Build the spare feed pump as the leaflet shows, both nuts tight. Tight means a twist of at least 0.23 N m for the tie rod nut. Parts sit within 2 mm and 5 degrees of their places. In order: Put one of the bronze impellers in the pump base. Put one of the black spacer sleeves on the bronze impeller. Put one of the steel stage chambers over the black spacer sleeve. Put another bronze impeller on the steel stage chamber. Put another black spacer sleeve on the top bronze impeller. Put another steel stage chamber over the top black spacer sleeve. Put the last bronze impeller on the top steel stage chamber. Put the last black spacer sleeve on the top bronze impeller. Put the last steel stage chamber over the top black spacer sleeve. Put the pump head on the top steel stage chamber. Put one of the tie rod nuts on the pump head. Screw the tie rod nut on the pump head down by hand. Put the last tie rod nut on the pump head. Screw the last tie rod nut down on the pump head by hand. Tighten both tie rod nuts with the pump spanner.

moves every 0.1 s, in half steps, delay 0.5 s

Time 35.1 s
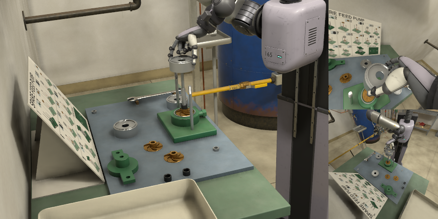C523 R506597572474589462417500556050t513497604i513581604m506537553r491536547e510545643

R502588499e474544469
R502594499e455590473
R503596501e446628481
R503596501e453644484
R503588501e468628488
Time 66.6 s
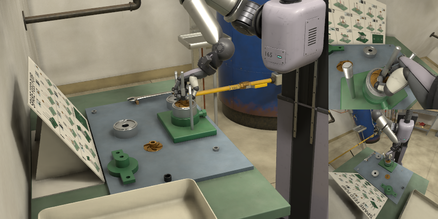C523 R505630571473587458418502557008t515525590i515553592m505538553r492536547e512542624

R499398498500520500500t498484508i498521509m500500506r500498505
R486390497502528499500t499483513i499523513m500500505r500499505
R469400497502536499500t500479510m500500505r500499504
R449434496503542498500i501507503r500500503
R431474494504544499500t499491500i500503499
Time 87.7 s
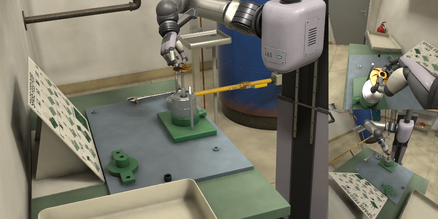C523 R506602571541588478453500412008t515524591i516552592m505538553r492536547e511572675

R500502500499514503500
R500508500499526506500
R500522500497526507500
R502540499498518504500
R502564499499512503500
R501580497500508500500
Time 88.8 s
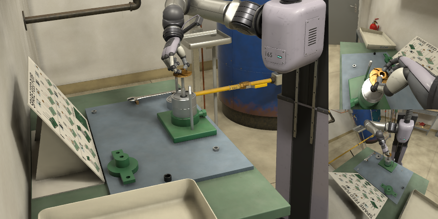C523 R505612571535589471440497420008t516524591i516552592m505538553r492536547e513575677

hold
R503504498
hold
hold
hold
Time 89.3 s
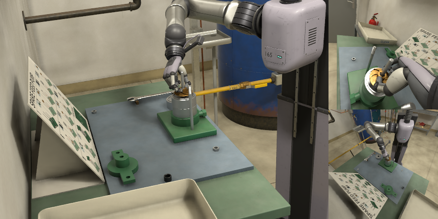C523 R505624571535589471440498420008t516524591i516552592m505538553r492536547e512578677

R501500497t500504498i500496498
R501498497t500500501i500499500
Rt500498500i500501500
R501492497500502500500t500497500i500503500
R502474499500508500500t500496500i500504500
R502448499500516500500t499493500i499509500m500499502r500499502
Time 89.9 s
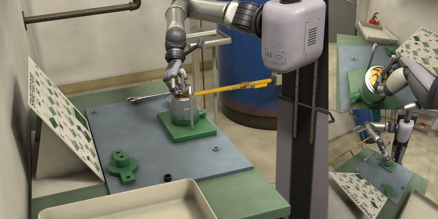C523 R506625571535589471440497420008t516524591i516552592m505538553r492536547e512578677

R503416501500526500500t496490500i498513499m500500505r500499504
R502394496500534500500t497492500m500500505r500499504
R501390480500542500500m500500505r500499505
R497402456500546500500m500500504r500499504
R488436423500548500500m500499504
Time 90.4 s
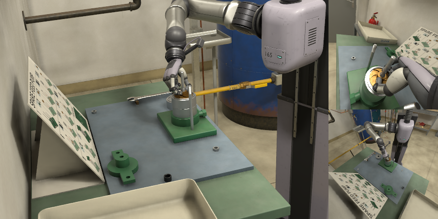C523 R505622571534589470437498422016t516519591i515557592m505537553r492536548e512577677

R482472396499548498500r500500502
R479514381499548498500t500500499
R481544377497548499500e461452345
R483568383497546499500
R483582388497546499500
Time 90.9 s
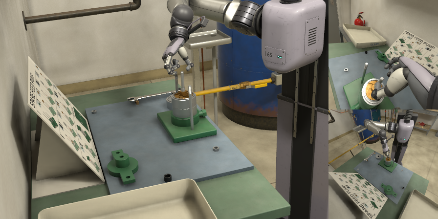C523 R504603565525589462418498443029t513511591i513568591m505537561r492534554e510567671

R484590392497546499500
R485594394497546499500
R485594394498546501500
R486594395500546500500
R486594395500546500500
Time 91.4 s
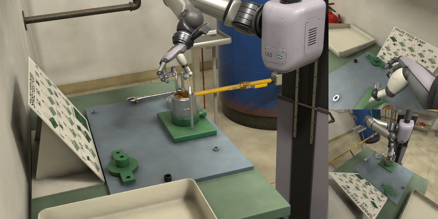C523 R500610542512589456404499472028t513511590i513568591m505536562r492534555e503557641

R485592396499546498500
R486588403497542499500
R487582410497540499500
R488570423500534500500
R490556439500528500500
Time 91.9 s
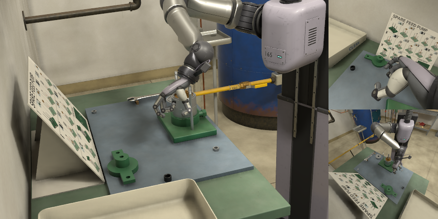C523 R495629520498589454400499503028t513511590i513568591m505536562r492534555e505565609

R496536462500518500500
R498520480
R498506494
hold
hold
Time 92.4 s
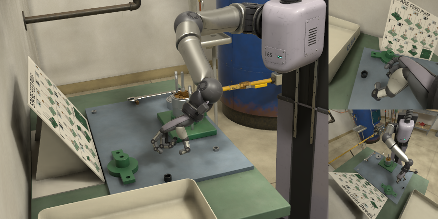C523 R492645503486589456404500529028t513511590i513568591m505536562r492534555e517580586

hold
hold
hold
R502498503
hold
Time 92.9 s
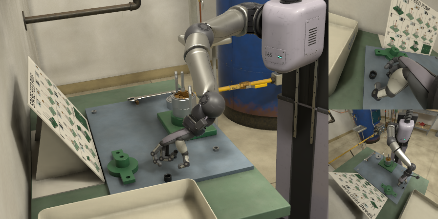C523 R492648500485588456406500533028t513511590i513568591m505536562r492534555e521583582

hold
R501498502
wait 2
R497512488t501505500i500495500
R492526474
R492532467
R493530468i500496500
R496518481t500502500
Ri500498500
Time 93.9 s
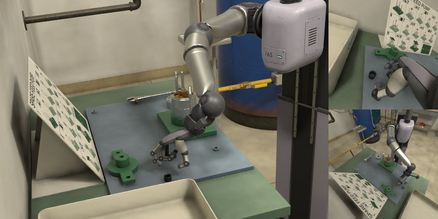C523 R491649500485588456406500533025t513513590i513565591m505536562r492534555e521584582

Rt500503499i501495499r500500499
Rt500501500i500499500r500500501
Rt501504499i501495499m500500499r500500499
Rt500500501i499502501m500501500r500500501
Rt500504501i500496501
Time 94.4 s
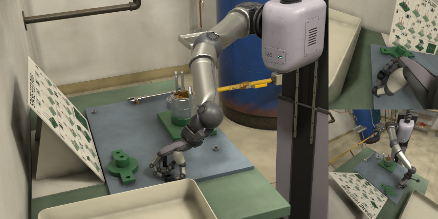C523 R490653495485588456406500533018t514517590i514560591m505536562r492534555e527591578

Rt500503501i500496501m500500501
Rt501504500
Rt501503500i501495500
Rt501503500i501495500
Rt500500499i501498499r500500499
Rt500503497i501496497m500500498r500500498
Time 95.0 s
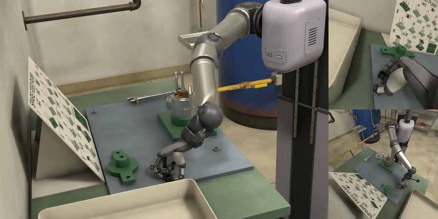C523 R490653495485588456406500533012t514522591i514556592m505537562r492534556e527591578

Rt500506497i501494496m500500497r500500497
R502488503500502500500t501507497i501494497
R503468508500504500500t501508497i501492496m500500497r500500498
R506446523500506500500m500500497r500500498
R511426548500506500500r500500498
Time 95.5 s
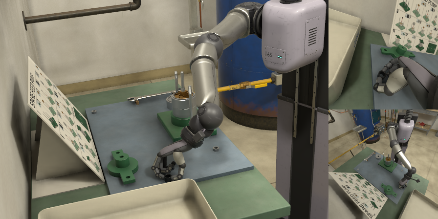C523 R490653495485588456406500533009t515523591i515552592m505536562r492534555e527591578

R517414574500508500500t500508497m500500497r500500498e432420564
R520406593500510500500
R523404601500510500500m500500497r500500498
R525402604500510500500
R525402604500510500500
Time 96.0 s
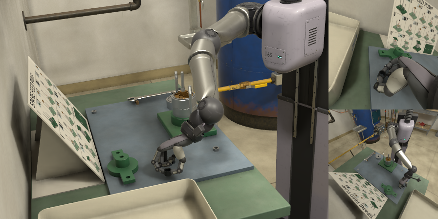C523 R491645499483588456407500536008t515524590i515552591m505536557r492534551e523585580

R525402604500512500500m500501499r500501498
R524404605500512500500
R525406607503512501500
R526410608503510501500
R527418613502510499500m500500499r500501499
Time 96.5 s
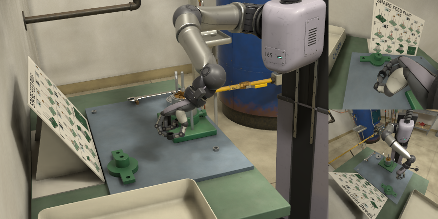C523 R494628517481588457409500542008t515524590i515552591m505537554r492534549e511568596

R527430620502512499500e487466598
R528446626500512500500e495464603
R529464628500512500500e504464601
R528480622503510501500e509468598
R525492607502510499500e514472585
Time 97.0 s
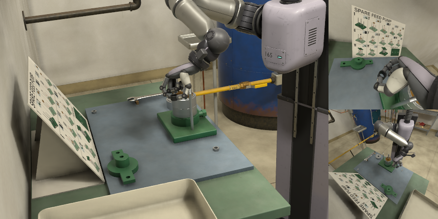C523 R498610538477588459412500548008t515524590i515552591m505537553r492535547e507555614

R521502587502508499500e514480570
R515506565502506499500
hold
R505502518
R503500505
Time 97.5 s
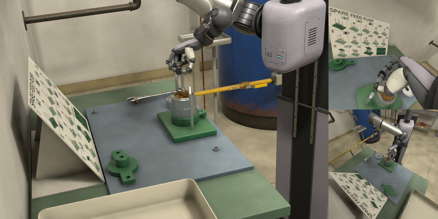C523 R503602563474588460416500555008t515524590i515552591m505537552r492536547e507548634

hold
hold
hold
hold
hold
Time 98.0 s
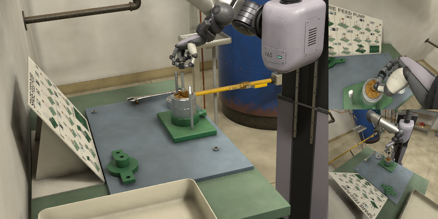C523 R505603572474588461418500557008t515524590i515552591m505537552r492536547e508547641

R502500496
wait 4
R503502501
R503508501501500497500
R503520501
R503534501
R502554499
R502568499
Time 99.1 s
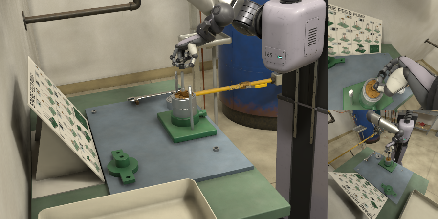C523 R505603571474588461418500557008t515524590i515552591m505537552r492536547e508547641

R502572499
R502566499
R504552499
R504536499
R503520501
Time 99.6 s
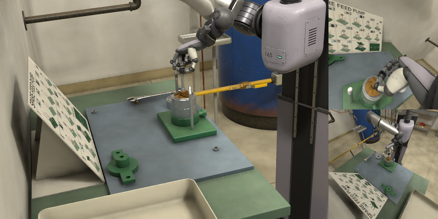C523 R505610571475589461418501557008t515524590i515552591m505537552r492536547e507549639

R502510499
hold
hold
hold
Rt500504498i501495498
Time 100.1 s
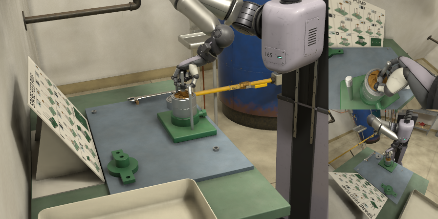C523 R505621572475589461418501557008t515524590i515552591m505537552r492536547e505553635

Rt500501500i500499500
R504496499t500498500i500502500
R502492499500502500500t500497500i500503500
R504476499500508500500t499495501i499504500
R503456498500516500500t499492501i499508500m500499502r500499502
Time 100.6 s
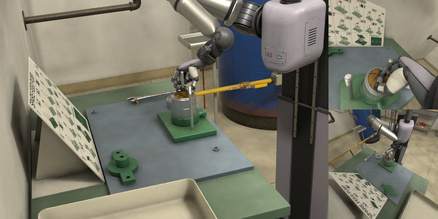C523 R505622571475589462418501557008t515524590i515552591m505537552r492536547e505553634

R504430499501528502500t498487502i498515501m500500505r500499504
R504410502501536502500t499485507i499521510m500500506r500499504e533442492
R505406514501542502500t499483512i499524513m500500505r500499505e547426497
R506412527500546500500t500480510i500517509m500500505r500499505e558418506
R507430549500546500500e560424520
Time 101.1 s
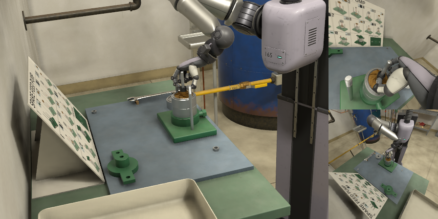C523 R505618572473589463421501561019t514517592i514560592m505537553r492535548e505552634

R506448569500548500500i500503499m500500503e559434532
R506470586501548502500t500497499r500500501e542458547
R506490598501548502500
R505510599501548502500i500501500
R506528593500548500500
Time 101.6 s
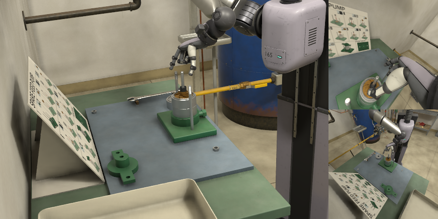C523 R505602576464589471439501579057t513492604i513587604m505537561r492534554e514539635

R504550580500548500500
R505568567502548499500
R505588553503548501500
R504600541503548501500
R502610535501548502500
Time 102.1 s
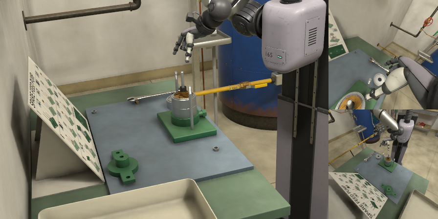C523 R506601595456588485469501595061t513489603i513589604m505537562r492534555e519534645

R503612532501548502500
R503608529500546500500
R504600527500542500500e460558467
R503586522500534500500
R504568519500528500500
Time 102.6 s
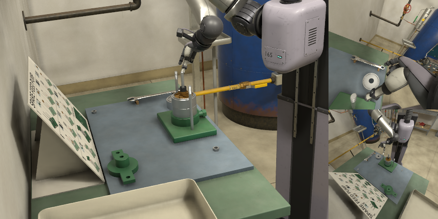C523 R506620607453588502505500600061t513489603i513589604m505537562r492534555e513540641

R503544512500518500500
R502524506500510500500
hold
R502502499
hold
